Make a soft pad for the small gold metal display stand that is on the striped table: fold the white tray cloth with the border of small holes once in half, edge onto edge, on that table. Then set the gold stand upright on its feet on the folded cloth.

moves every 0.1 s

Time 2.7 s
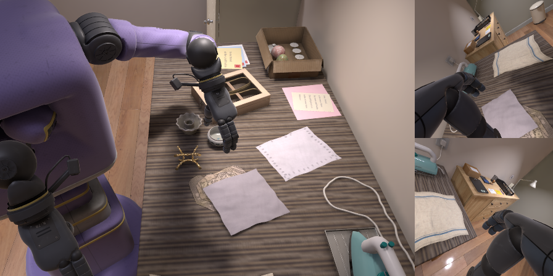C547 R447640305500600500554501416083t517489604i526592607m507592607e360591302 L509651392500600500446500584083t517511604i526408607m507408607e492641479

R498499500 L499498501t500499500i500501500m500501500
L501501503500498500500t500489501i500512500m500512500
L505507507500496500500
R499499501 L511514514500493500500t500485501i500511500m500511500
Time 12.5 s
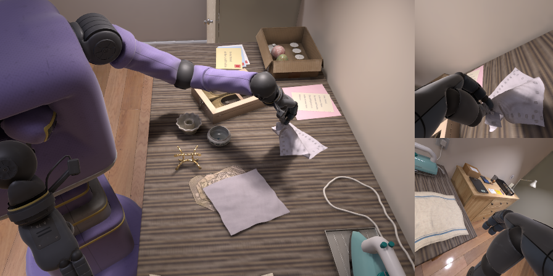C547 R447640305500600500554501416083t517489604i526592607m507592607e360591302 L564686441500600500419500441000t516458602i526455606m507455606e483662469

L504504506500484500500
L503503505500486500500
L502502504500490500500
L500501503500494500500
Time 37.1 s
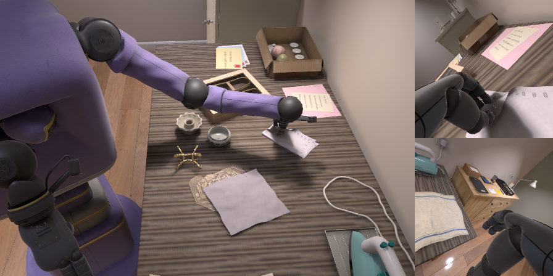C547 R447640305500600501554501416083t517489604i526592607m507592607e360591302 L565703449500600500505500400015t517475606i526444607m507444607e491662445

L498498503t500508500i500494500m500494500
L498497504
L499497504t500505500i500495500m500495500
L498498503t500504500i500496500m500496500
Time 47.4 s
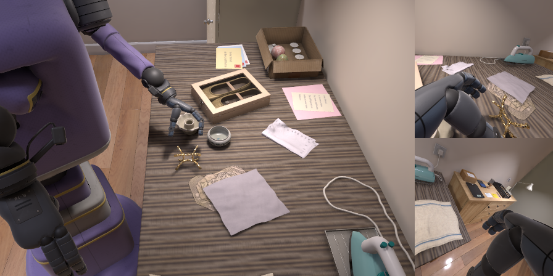C547 R447622305500600501554501416083t517489604i526592607m507592607e359573307 L486688429504567426400500494078t517507605i526413607m507413607e406634505

hold
hold
hold
L500499501
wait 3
L498505495
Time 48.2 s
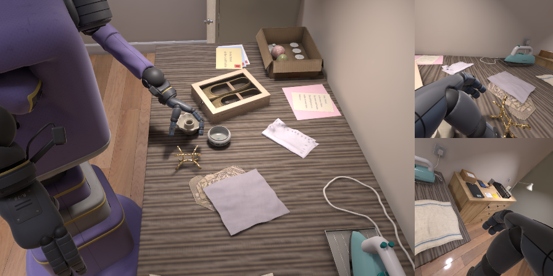C547 R447622305500600501554501416083t517489604i526592607m507592607e359573307 L486688429504567426400500494078t517507605i526413607m507413607e406634505

L498511490500501500500
L499515486
L499516485500501500500
L498516485
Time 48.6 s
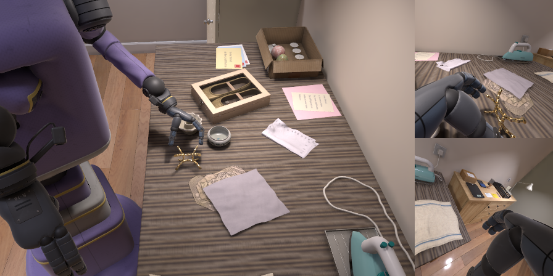C547 R447622305500600501554501416083t517489604i526592607m507592607e359573307 L486695424503567426400500495078t517507605i526413607m507413607e407641500

L499514486500501500500
L499513486
L500512486
L499510487
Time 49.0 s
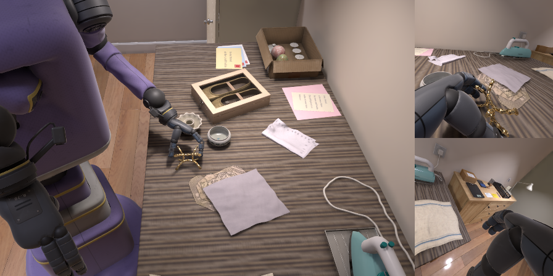C547 R447622305500600501554501416083t517489604i526592607m507592607e359573307 L486701417503567426400500496078t517507605i526413607m507413607e407647494

L499508490
L499504495
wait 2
Lt500498500
Lt500494501i500504500m500502500
Lt500498500i500503500m500503500
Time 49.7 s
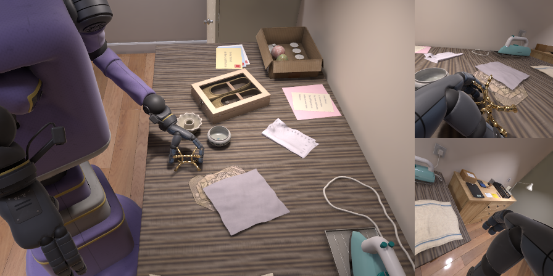C547 R447622305500600501554501416083t517489604i526592607m507592607e359573307 L486704415503567426400500496076t517505606i526413607m507413607e407650491

Lt500496501i500504500m500502500
Lt500498500i500504500m500504500
Lt500497500i500502500m500501500
Lt500499499i500503500m500503500
Lt500498500i500503500
Lt500498500i500504500m500504500
Lt500497500m500501500
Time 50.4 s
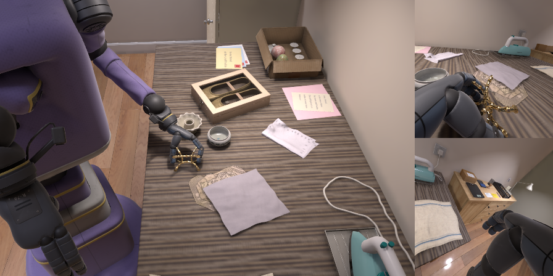C547 R447622305500600501554501416083t517489604i526592607m507592607e359573307 L486704415503567426400500496064t517499606i526420607m507420607e407650491

Lt500499500m500502500
Lt500497500i500503500m500502500
Lt500497500i500504500m500504500
Li500502500m500501500
Li500502500m500502500
Lt500497500i500503500m500502500
Li500505500m500505500
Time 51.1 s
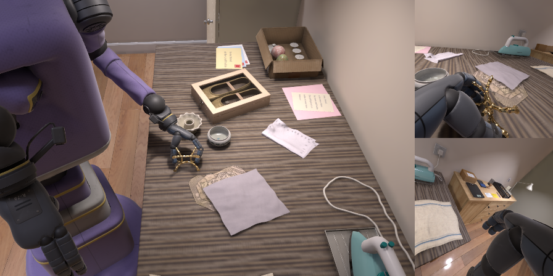C547 R447622305500600501554501416083t517489604i526592607m507592607e359573307 L486704415503567426400500496054t517494606i526425607m507425607e407650491

Lt500498500i500502500m500501500
Lt500493500i500505500m500503500
Lt500499500i500502500m500501500
Lt500495500i500505500m500503500
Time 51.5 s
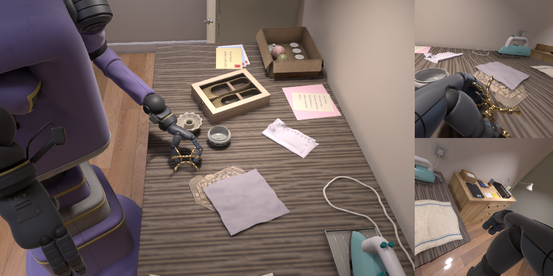C547 R447622305500600501554501416083t517489604i526592607m507592607e359573307 L486704415503567426400500496047t517490606i526428607m507428607e407650491

Lt500502500i500500499m500500499
Li500501500m500501500
Lt500497500i500503500m500502500
Lt500498499i500502500
Lt500496500i500503500
Lt500497500i500503500m500503500
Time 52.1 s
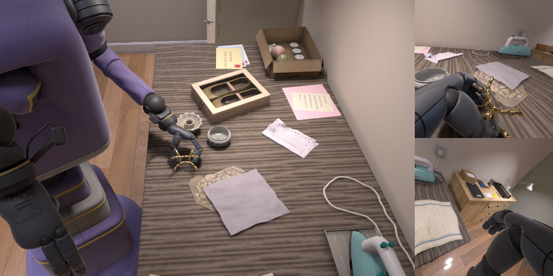C547 R447622305500600501554501416083t517489604i526592607m507592607e359573307 L486704415503567426400500496042t517488606i526431606m507431606e407650491

Lt500496500m500502500
Lt500492499i500506499m500503500
Lt500487498i500508498m500504499
Lt500488498
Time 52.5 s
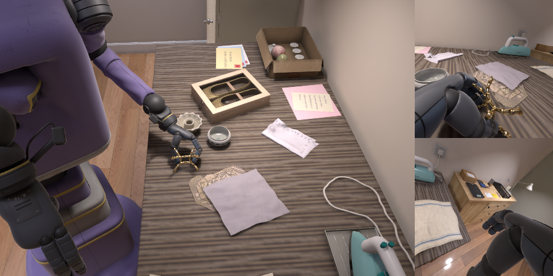C547 R447622305500600501554501416083t517489604i526592607m507592607e359573307 L486704415503567426400500496037t517486606i526433606m507433606e407650491

Lt500487498i500509498m500505499
hold
hold
Li500509498
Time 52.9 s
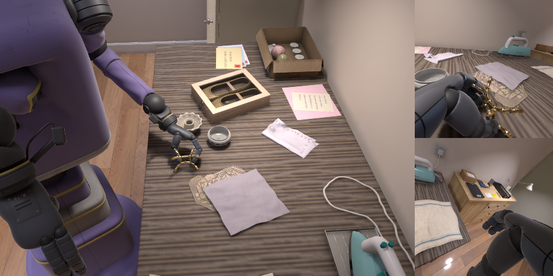C547 R447622305500600501554501416083t517489604i526592607m507592607e359573307 L486704415503567426400500496036t518485606i526434606m507434606e407650491

hold
hold
Li500507499m500503500
Lt500494499i500507499m500503500
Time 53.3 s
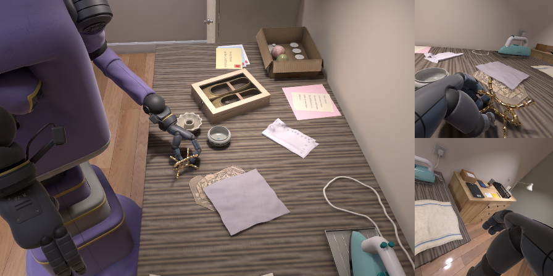C547 R447622305500600501554501416083t517489604i526592607m507592607e359573307 L486704415503567426400500496019t517474604i526440605m507440605e407650491

Lt499502502i500501502m500501502
Li500502502m500502502
Lt500502501i500500501m500499501
Lt500505500i500498500m500498500
Lt500505500i500497500m500497500
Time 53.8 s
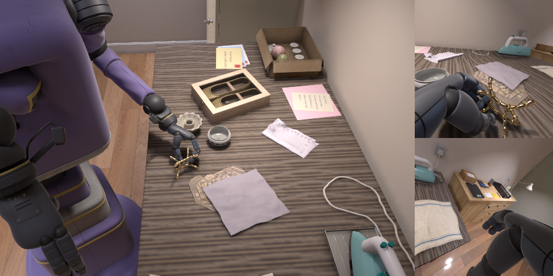C547 R447622305500600501554501416083t517489604i526592607m507592607e359573307 L486704415503567426400500496018t517476605i526442606m507442606e407650491

Li500497500m500497500
hold
Lt500502500i500498500m500498500
Lt500504500i500497500m500497500
hold
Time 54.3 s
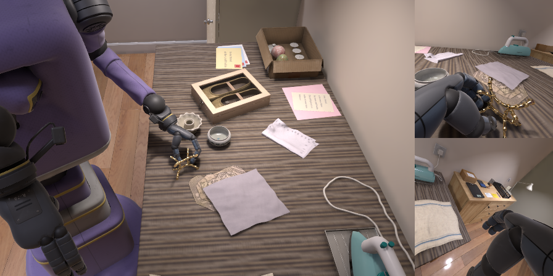C547 R447622305500600501554501416083t517489604i526592607m507592607e359573307 L486704415503567426400500496028t517481605i526438607m507438607e407650491

hold
Lt500502500i500498500m500498500
Lt500504500i500496500m500496500
Li500497500m500497500
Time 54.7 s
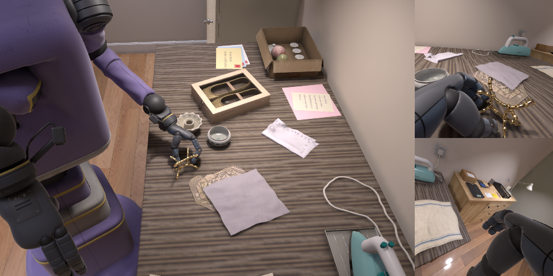C547 R447622305500600501554501416083t517489604i526592607m507592607e359573307 L486704415503567426400500496036t516485605i526434607m507434607e407650491

hold
Lt500502500i500498500m500498500
Lt500503500i500497500m500497500
Li500497500m500497500
hold
Lt501502500i500498500m500498500
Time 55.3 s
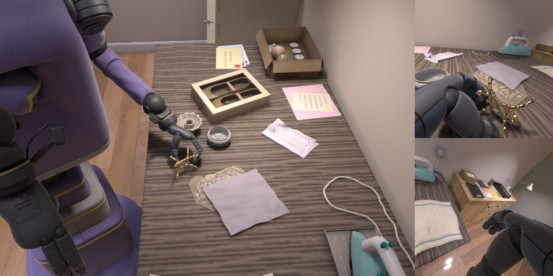C547 R447622305500600501554501416083t517489604i526592607m507592607e359573307 L486704415503567426400500496044t516489605i526430607m507430607e407650491

Lt501504500i500496500m500496500
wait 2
Lt500502500
Lt500504500i500497500m500497500
hold
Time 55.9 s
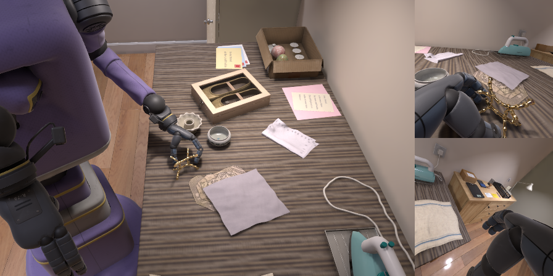C547 R447622305500600501554501416083t517489604i526592607m507592607e359573307 L486704415503567426400500496052t517494605i526426607m507426607e407650491

hold
Li500498500m500498500
L499496504t500504500i500496500m500496500
L499492508t500502500i500498500m500498500
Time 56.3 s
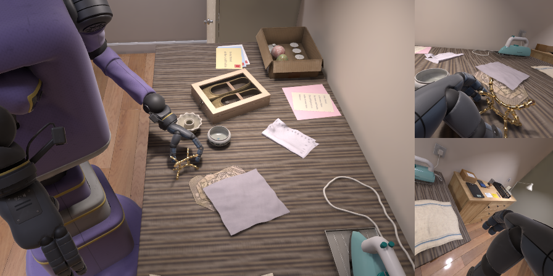C547 R447622305500600501554501416083t517489604i526592607m507592607e359573307 L486703416503567426400500496060t517498605i526422607m507422607e407649492

L498489511t500507500i500493500m500493500
L498487513500499500500t500502500i500498500m500498500
L496487511500495500500t500507500i500492500m500492500
L493488507500490500500t500505500
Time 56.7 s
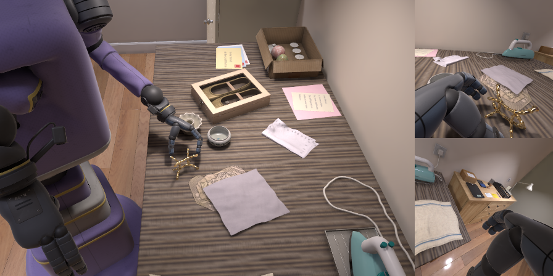C547 R447622305500600500554501416083t517489604i526592607m507592607e359573307 L485698420506567426400500491072t517504606i526416607m507416607e404646495

L494491504500491500500e477500487
L496496501e498497503
Le510495511
Le512495512
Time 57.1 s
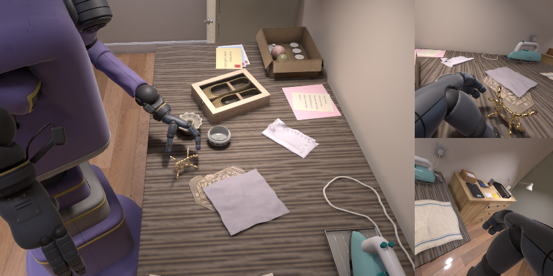C547 R447622305500600501554501416083t517489604i526592607m507592607e359573307 L484697421511567427401500485078t517506605i526413607m507413607e400645493

Le512495512
Le513495512
Le513495511
Le513495510
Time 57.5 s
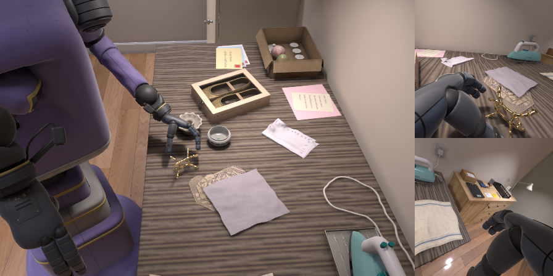C547 R447622305500600501554501416083t517489604i526592607m507592607e359573307 L484697421511567427401500485078t517507605i526413607m507413607e405642498

Le514494511
Le516494511
L499499501e517494510
Le518493510
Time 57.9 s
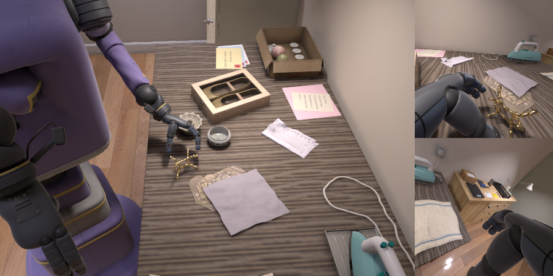C547 R447622305500600501554501416083t517489604i526592607m507592607e359574307 L484697421511567427401500485078t517507605i526413607m507413607e412640503

Le521492511
L497497500500496500500e509497505
L492495499500490500500e486504494
L489494498500486500500t500501500e471509485
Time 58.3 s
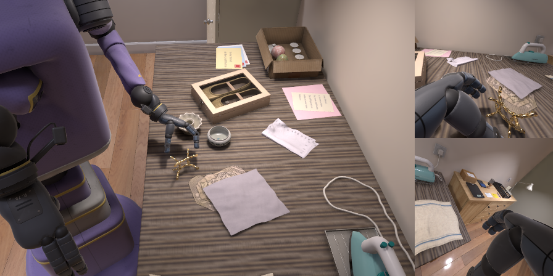C547 R447622305500600501554501416083t517489604i526592607m507592607e359574307 L482696421518567428403500475078t517507605i526413607m507413607e413638504

L489494496500484499500e472511482
L490494496500484499500i500499500m500499500e477510483
L490494496499485500500e481510482
L490496497500486500500e484509485
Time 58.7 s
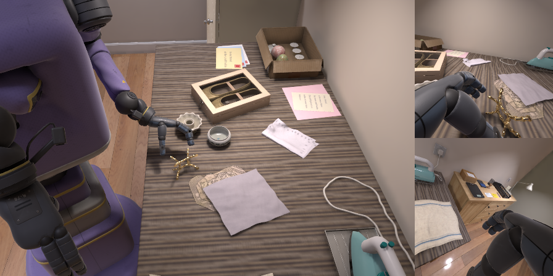C547 R447622305500600501554501416083t517489604i526592607m507592607e359573307 L479694419535567434412500453080t517507605i526412607m507412607e402642497

L492496497500489500500e490507488
L495497498500493500500e495505492
hold
hold
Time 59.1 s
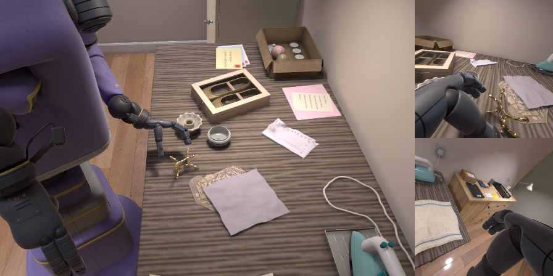C547 R447622305500600501554501416083t517489604i526592607m507592607e359573307 L477693419541567438416500445080t517507605i526412607m507412607e399644493

hold
L502503497e510505501
L505508493e520509501
L507511490e526512499
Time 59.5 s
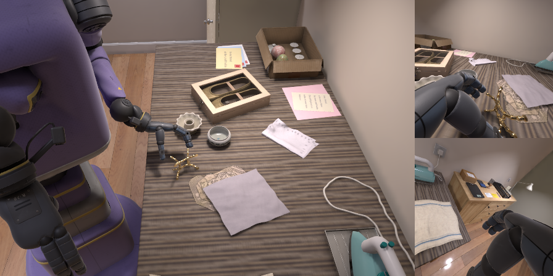C547 R447622305500600501554501416083t517489604i526592607m507592607e359573307 L479696416540567438416500446080t517507605i526412607m507412607e403646494

L508512488t500499500e527513498
L507511489t500495501i500503500m500502500e526512497
L506509491500501500500t500498500i500502500e524509497
L505509492t500496501i500503500e516509495
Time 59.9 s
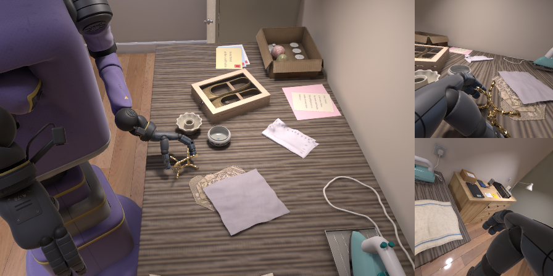C547 R447622305500600501554501416083t517489604i526592607m507592607e359573307 L482701412540567437416500446075t517504606i526414607m507414607e414651492

L505509492t500501500i500500499e509509491
L504508492t500496500i500503500m500501500e506509490
L503506493t500493501i500506500m500503500e504507492
L501503496t500489502i500508501m500504501e503505495
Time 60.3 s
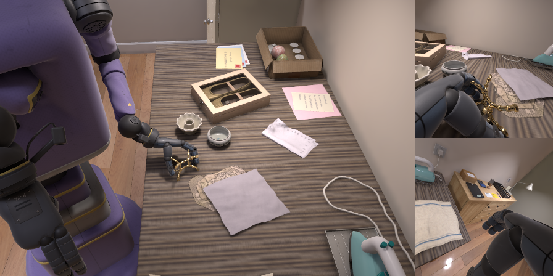C547 R447622305500600501554501416083t517489604i526592607m507592607e359574307 L484704408540567437416500446067t517499607i526417607m507417607e417655489

L500500499t500504499i500499500m500499500
hold
hold
L500498499i500499500m500499500
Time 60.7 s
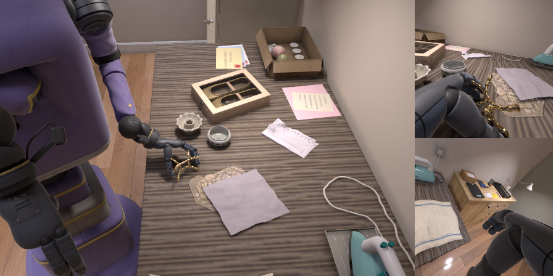C547 R447622305500600501554501416083t517489604i526592607m507592607e359574307 L484705408540567437416500446073t517504606i526415607m507415607e418655489

L501499497
L501499497
L500499498
L500499499
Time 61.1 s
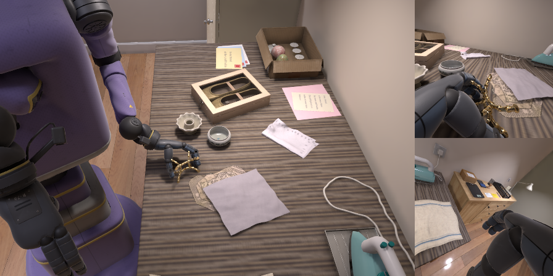C547 R447622305500600501554501416083t517489604i526592607m507592607e359574307 L485705407540567437416500446074t517505605i526415607m507415607e418656488

hold
hold
L500499500497499497500t500498500e502500499
L500499499494499495500t500494501i500503500m500502500
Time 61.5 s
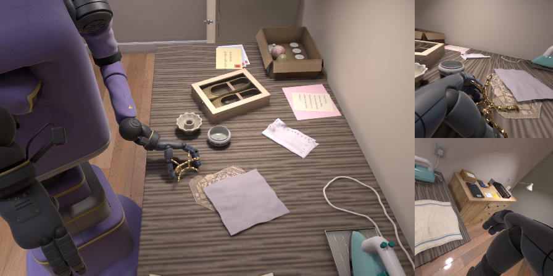C547 R447622305500600501554501416083t517489604i526592607m507592607e359573307 L485705407542564436416501446073t517504605i526415607m507415607e418656488

L500499499t500495500i500504500m500504500
L500499500498500499500t500496500i500504500m500504500
Lt500501500i500501500m500500499e504501501
Lt500495500i500504500m500502500
